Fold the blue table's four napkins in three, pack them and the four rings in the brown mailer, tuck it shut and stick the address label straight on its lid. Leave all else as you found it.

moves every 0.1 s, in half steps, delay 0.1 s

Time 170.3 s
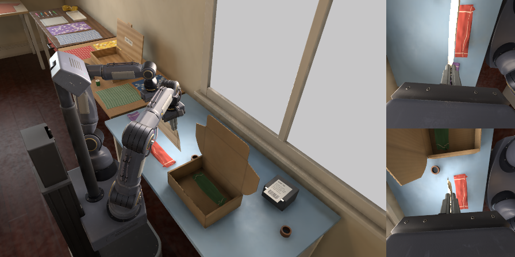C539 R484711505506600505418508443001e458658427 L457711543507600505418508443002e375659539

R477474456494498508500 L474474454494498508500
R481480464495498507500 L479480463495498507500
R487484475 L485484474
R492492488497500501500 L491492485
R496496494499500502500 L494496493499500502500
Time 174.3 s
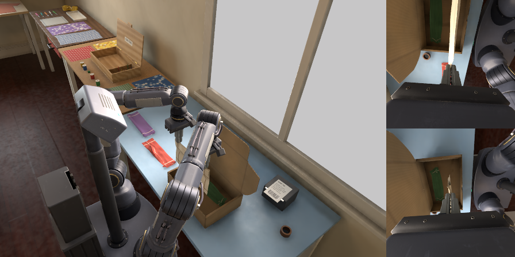C539 R520705437500600500419500442001e497658363 L492705475499600501419500441002e415659481

B500479500
B500489500
hold
hold
hold
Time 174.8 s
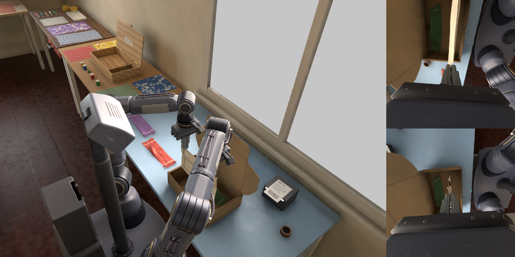C539 R525705429500600500419500441001e503658355 L498705467500600500419500441002e421659473

hold
R494506493 L493506495
R489514491 L489514491
R486520488 L486520488
R484524487 L484524487
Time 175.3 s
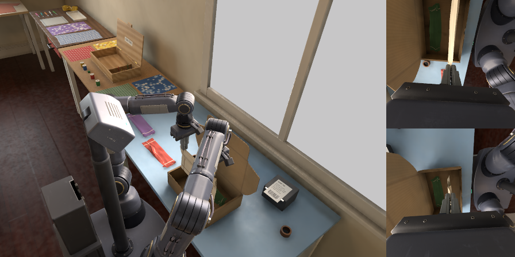C539 R524706428500600500419500442001e503658354 L497706466500600500419500441002e420659473

R485530485 L484528487
R484530487 L484530487
R484532487 L486532488
R485534489 L485534489
R487538490 L485538489
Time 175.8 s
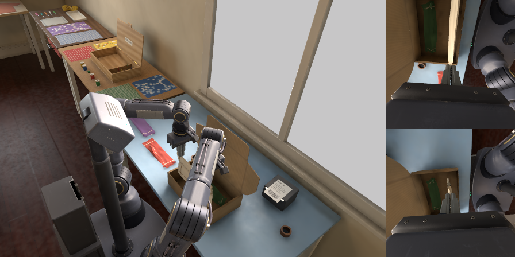C539 R521714425500600500419500441001e502659349 L494714463500600501419500442002e416659472

R489542491 L487542490
R490542494 L490542494
R493538495 L494538498
R504536502 L503536503
R513532510 L514532508
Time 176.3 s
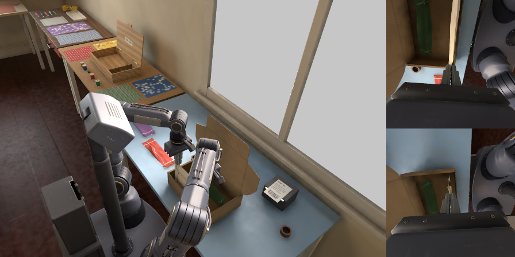C539 R518725423500600500419500441001e502659347 L491725461500600500419500441002e414659472

R522530516 L522530516
R525526519 L525526519
R528526521 L526526520
R526524520 L527524518
R525526517 L525524517
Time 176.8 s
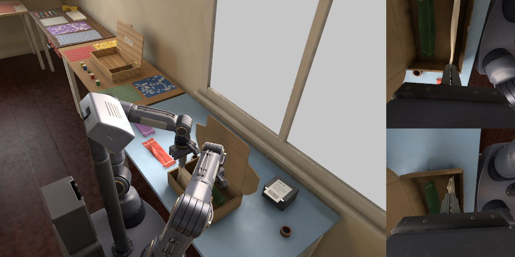C539 R524732428500600500419500441001e504658354 L496732465499600500419500441002e420659473

R522526516 L522526516
R520528515 L522530516
R521528513 L520530515
R521532513 L520530515
R519530512 L519528512
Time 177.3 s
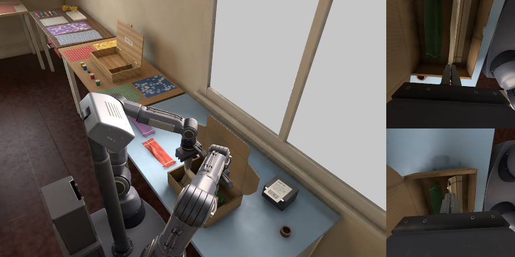C539 R530740432500600500419500441001e506658361 L503740470499600500419500441002e428660475

R516528513 L517528511
R515524511 L515524511
R511518509 L510518508
R507512505 L507512505
R504506502
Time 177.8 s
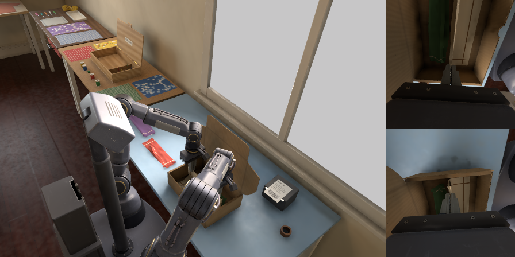C539 R534747435500600500419500441001e509659367 L507747473500600500419500442002e434661476

L500502500
hold
hold
hold
R498504499501500498500 L498504499501500498500
R496512498502500496500 L499512497502500496500
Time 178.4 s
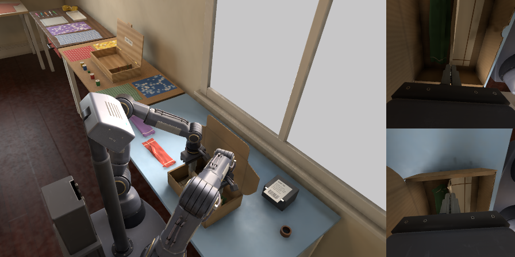C539 R535748436500600500419500441001e509659368 L508748473500600501419500442002e435661477

R496518498504500495500 L497518497502500494500
R495520496505500493500 L495520496504500495500
R490522492506500492500 L490520494506500492500
R481522488506500490500 L483522489506500490500
R478522484508500490500 L478522486506500490500
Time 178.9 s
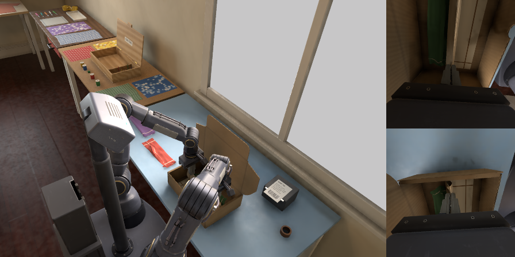C539 R533753434506600504419508442001e508659366 L506753472506600504419508442002e432660476

R478522484508500492500 L477522484506500492500
R478522484505500493500 L478522484506500492500
R478520486503500493500 L478520484505500493500
R478518484 L478518484
R478518484 L478518484
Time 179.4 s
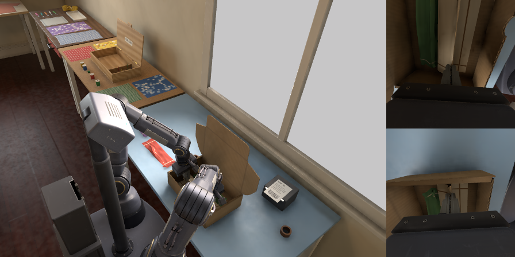C539 R528759431513599509420515442001e506658362 L501759469512599509420515442002e428660475

R478518484499500502500 L478518484499500502500
R478516484498500504500 L478516484498500504500
R478514484498500506500 L478514484498500506500
R480512485496500505500 L480514485496500505500
R483510489 L483510489497500503500
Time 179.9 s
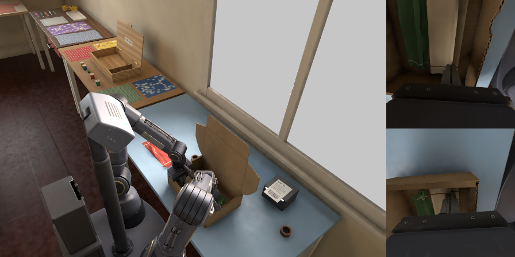C539 R523763427510599508419512442001e505658361 L496763465510599508420512442002e428659474

R487508490498500504500 L488506493
L493504495499500502500
hold
hold
L498498499
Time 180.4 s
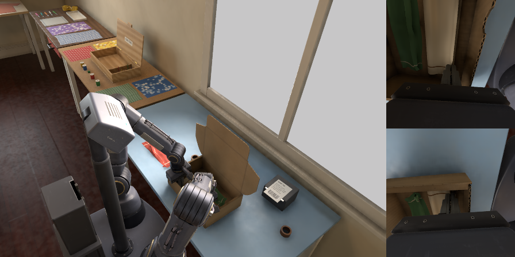C539 R521765426508599506419510442001e506658361 L494765463508599506419510442002e428659474

R498500499501500498512 L498498499500500500512
hold
hold
hold
hold
hold
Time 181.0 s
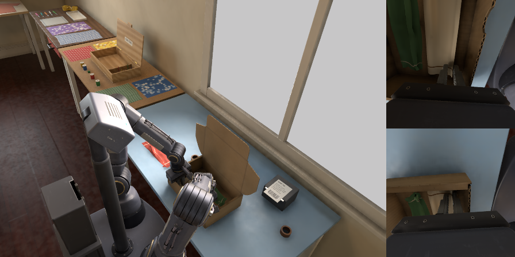C539 R521765426509599507419511442014e505658361 L494765463508599506419510442014e428659474

hold
R500496500 L498498499
R500492500 L500492500
R500472500499500502500 L500474500499500502500
R500454500496500505500 L502454501497500503500
R502442501496500505500 L502442501496500505500
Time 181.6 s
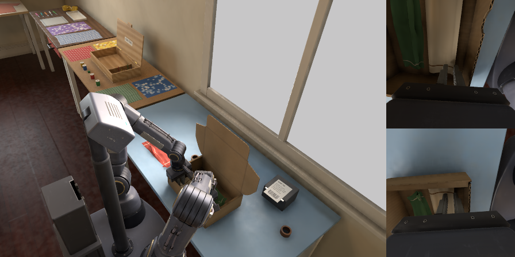C539 R522761426508600506419510442013e505658360 L494761464507600506419509442014e427659474

R503442503496500505500 L504442502496500505500
R505444504496500505500 L506444502498500506500
R505448504495500507500 L505446504498500506500
R506450502495500507500 L505450504496500505500
R506454502496500505500 L504454502496500505500
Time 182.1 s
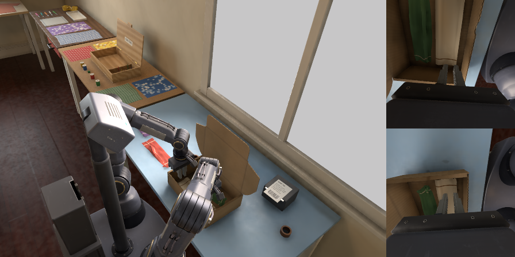C539 R523747427503600502419503442013e504658356 L496747465503600502419504442014e422659474

R504464502498500504500 L504464502498500506500
R502474501499500502500 L502474501498500504500
R500486500499500502500 L500486500
hold
R498500499
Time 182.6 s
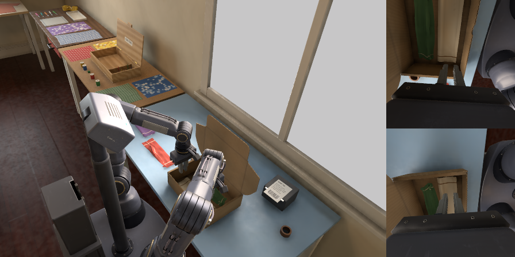C539 R524740427500600500419500442013e504658355 L496740465500600500419500441014e422659474

hold
B500501500
B500506500
B500515500
L497498501 B500526500
B500537499
B500547499
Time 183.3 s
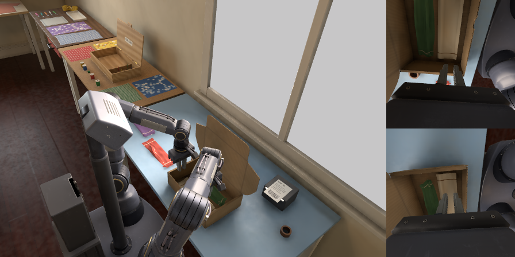C539 R521740431500600501419500442013e501658359 L494740469500600500419500441014e419659478

B500556499
B500562500
B499567499
B499570499
B500572499
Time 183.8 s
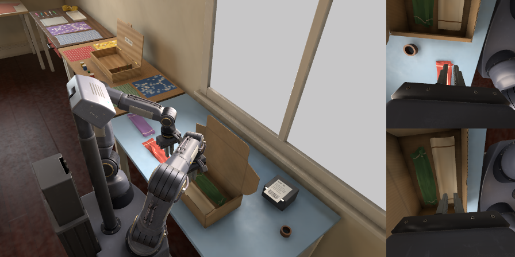C539 R504740455500600500419500442013e484658382 L477740493500600500419500442014e402659501

B500571499
B500569499
B500564499
B500558500
B500549500
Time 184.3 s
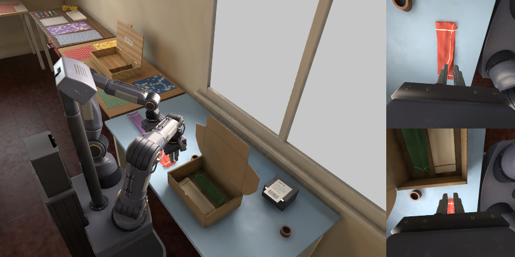C539 R483740484500600500418500442013e463658411 L456740521500600500419500442014e382659530

B500542500
B500530500
B499520500
hold
hold
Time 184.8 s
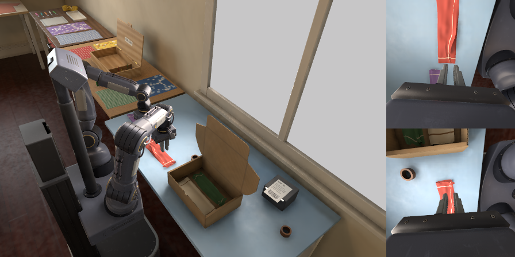C539 R472740499500600500418500442013e452658427 L445740537500600500419500442014e371659546

hold
hold
hold
hold
hold
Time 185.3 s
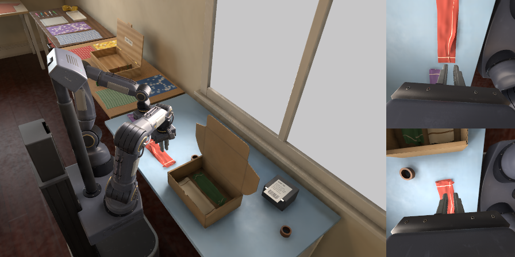C539 R472740499500600500418500442013e452658427 L445740537500600500419500442014e370659546

R497512501501498498517 L496512498501498498523
R496528505502498496500 L496528500502498496500
R492542508502496494500 L493542501504496495500
R494548508504496495500 L493548501504496495500
R494554508504496495500 L491554501504496495500
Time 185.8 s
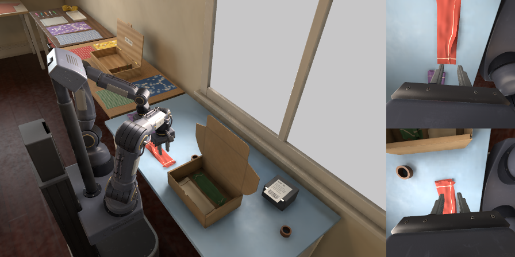C539 R471747500502600502420503441030e452658429 L444746537502600502420503440037e370659546

R494556508504496495500 L493558501502496494500
R495552507502496494500 L496552500
R497546503 L496548500502498496500
R497542501 L496542500
R498538499 L496538498
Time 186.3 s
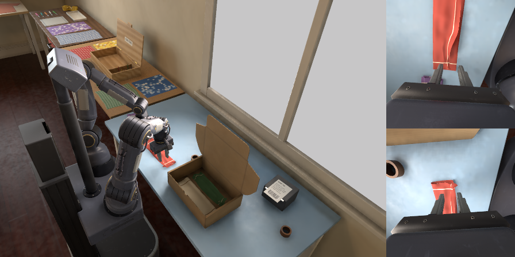C539 R470760502506600504421507438030e454658435 L443760538506600504422507438037e374660547

R498530499 L498530499
R498522499 L499522497
R498512499 L498512499
hold
hold
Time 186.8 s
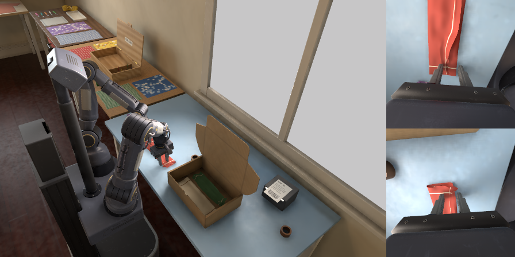C539 R470766502506600504421507439030e455659440 L443766538506600504422507438037e379660548

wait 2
R498500499 L501500498
R498506499 L500506500
R500510500 L502510501
R501512498 L502512501
R501508498 L500508500
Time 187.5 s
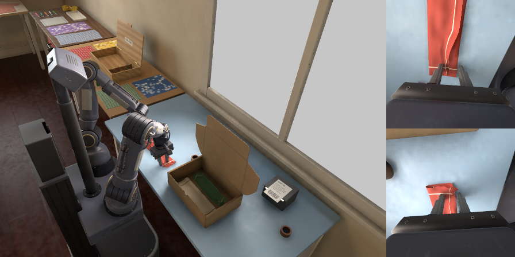C539 R470768503506600504421507439031e456659442 L443768538506600504422507438037e380660548

R499506497 L498508499
L498506499
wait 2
R499506497501500498493 L498504499500500500493
R499504497
R499502497 L498502499
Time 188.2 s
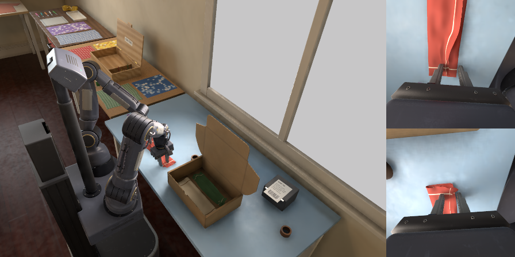C539 R470768503505600504421507439030e456659442 L443768538505600504422506438037e381660548

L498502499503500499504
hold
R500502500500500500493 L500502500501500498493
hold
R500502500501500498493
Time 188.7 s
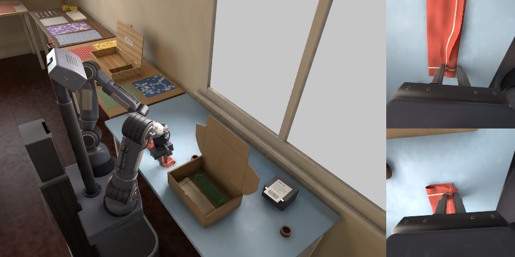C539 R470768502505600504422507438016e456659442 L443768538505600504422506438031e381660548

L502502501501500498493
R501502498500500500497
L500502500500500500493
R499502497500500500497
L500502500503500499496
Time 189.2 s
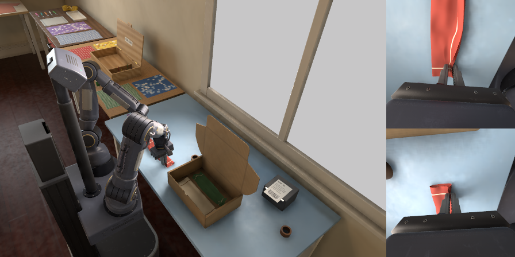C539 R470768503505600504422507438003e456659442 L443768538505600504422506438011e381660548

L498504499
L496504498500500500497
hold
R498504499500500500504 L496502498
hold
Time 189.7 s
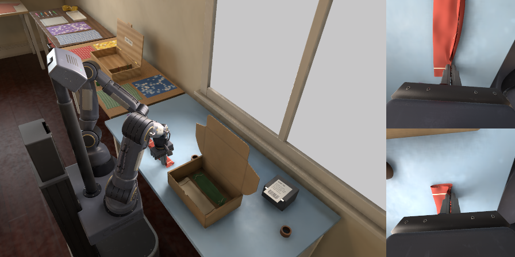C539 R471768503506600505422508438002e456659441 L443768538506600504422507438002e381660548

R499502497
L498504499500500500504
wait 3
R498504499 L496502498
hold
hold
R499502497 L498504499
hold
hold
R500490500497500503500 L498492499498500504500
R504478502496500505500 L501478503496500505500
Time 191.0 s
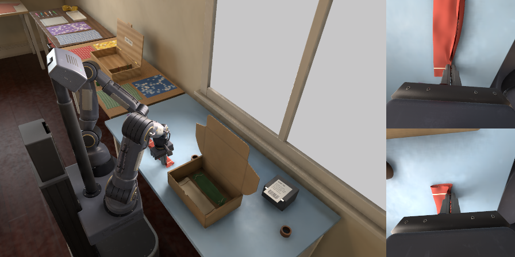C539 R471768502506600505422508438002e456659441 L443768538506600504422507438002e381660548

R507464505495500507500 L505464504495500507500
R506456507495500507500 L505454504495500507500
R506452507496500505500 L505452504495500507500
R508452506497500503500 L507452505
R510450506 L510450506
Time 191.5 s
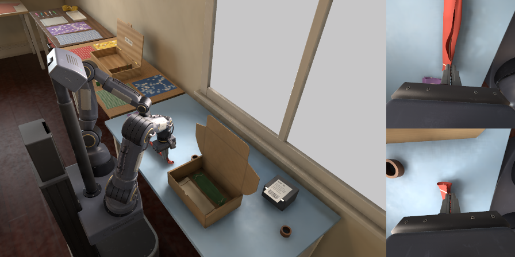C539 R472758504501600501421501438002e456659439 L445758539500600500422500438002e378660548

R510448506 L512446507500502500500
R510444506500502500500 L512444507
R511442505 L512442507
R511442505500502500500 L514442508502502501500
R511440505500502500500 L517440507
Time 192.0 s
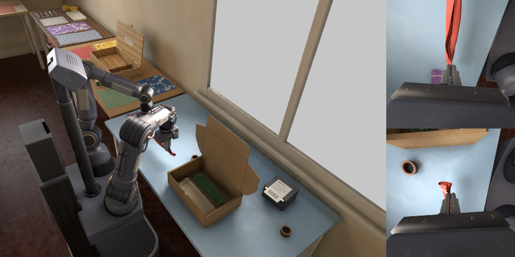C539 R476743506500600500421501439002e454658435 L449743542500600500421500439002e374660547

R511442505 L515442506500504500500
R511446505500502500500 L513446505
R510450506500504500500 L512450507500502500500
R509456504 L511458505
R506466502 L507466503500502500500
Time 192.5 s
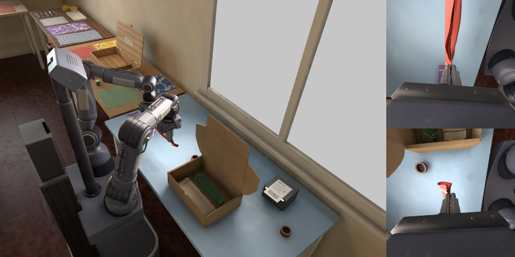C539 R479730508500600500419500441002e454658434 L452730544500600500420500441002e375660547

R504474502 L506474502
hold
L500496500
hold
R499498497
hold
B500499500
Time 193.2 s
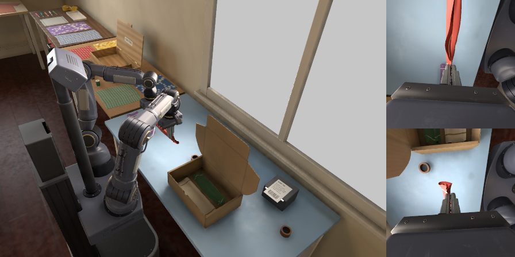C539 R480726508500600500419500441002e454658434 L453726544500600500419500441002e375660547

B500494500
B500484500
B500472501
B500461501
B500452501
